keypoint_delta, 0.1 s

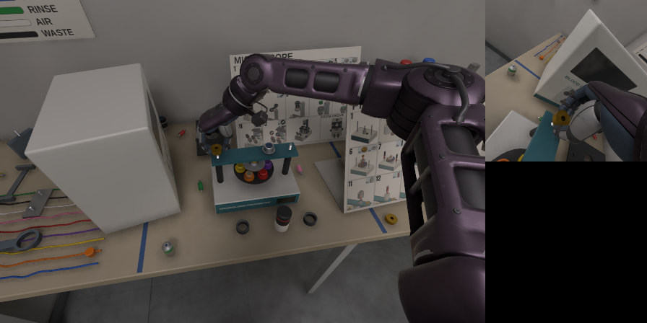R -63 382 387, 0 100 0, -100 0 -5, 21, tips 12 21 104, 20 54 105, 5 54 105, -8 35 48, -18 34 43. Base. Head -12 48. Camera 564, 0 74 67, 100 0 0

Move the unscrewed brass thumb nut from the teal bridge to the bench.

R500496500485499500514499501t502516496i499491497m500492497r500500500l500500500 B500500500
